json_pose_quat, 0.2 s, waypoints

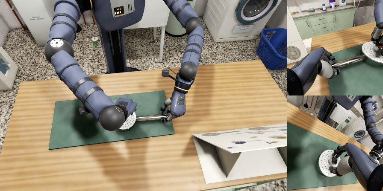R 588 -245 71, 0 2 -100, -74 67 1, 36, tips 15 21 124, 24 72 125, 6 72 125, -10 40 66, -22 39 59. L 653 -90 28, -18 -46 -87, -93 36 0, 11, tips 14 -29 124, 15 -66 125, 6 -45 63, -10 -43 56, -22 -41 51. Camera 920 -353 747, -47 29 -84, 50 87 2
{"right": {"position": [0.588, -0.245, 0.071], "rotation": [0.004, -0.407, 0.913, 0.009], "gripper": 0.036, "thumb": [0.015, 0.021, 0.124], "index": [0.024, 0.072, 0.125], "middle": [0.006, 0.072, 0.125], "ring": [-0.010, 0.040, 0.066], "little": [-0.022, 0.039, 0.059]}, "left": {"position": [0.653, -0.090, 0.028], "rotation": [0.211, 0.545, -0.798, 0.144], "gripper": 0.011, "thumb": [0.014, -0.029, 0.124], "index": [0.015, -0.066, 0.125], "middle": [0.006, -0.045, 0.063], "ring": [-0.010, -0.043, 0.056], "little": [-0.022, -0.041, 0.051]}}

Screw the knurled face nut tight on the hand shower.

{"right": {"position": [0.588, -0.245, 0.072], "rotation": [0.002, -0.527, 0.850, 0.001], "gripper": 0.037, "index": [0.024, 0.071, 0.125], "middle": [0.007, 0.072, 0.125], "little": [-0.021, 0.039, 0.059]}, "left": {"position": [0.653, -0.089, 0.028], "rotation": [0.208, 0.548, -0.797, 0.145], "gripper": 0.000, "thumb": [0.015, -0.044, 0.120], "index": [0.017, -0.051, 0.120], "middle": [0.006, -0.044, 0.064], "little": [-0.021, -0.041, 0.052]}}
